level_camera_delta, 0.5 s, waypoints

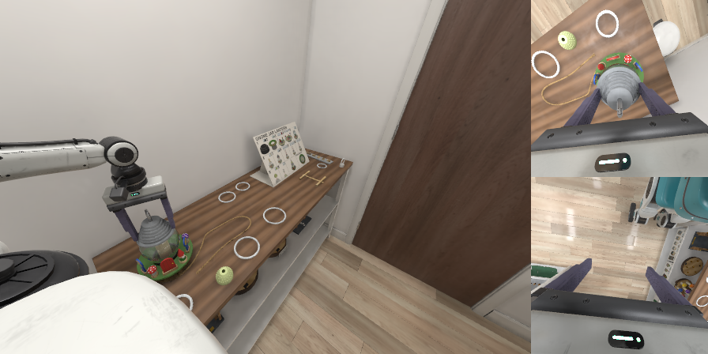R 378 213 -113, 0 100 0, -77 0 64, 128. L -341 425 376, -1 100 -1, -88 -1 -48, 89. Base. Head 40 32. Camera 589, 0 53 85, 100 0 0

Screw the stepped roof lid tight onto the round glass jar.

R500500500 L500505500501520499490 B500500500 E500500
